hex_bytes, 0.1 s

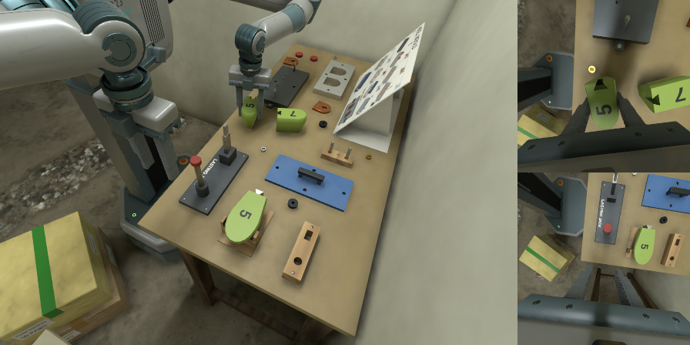R -188 429 356, 0 100 1, 90 0 -44, 52. L -13 626 770, 0 100 0, 98 0 -19, 57. Base. Camera 1477, 2 78 63, 100 -3 0

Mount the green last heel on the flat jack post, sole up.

8008008008008008009857E47F47287FE7FA788A2D800800800
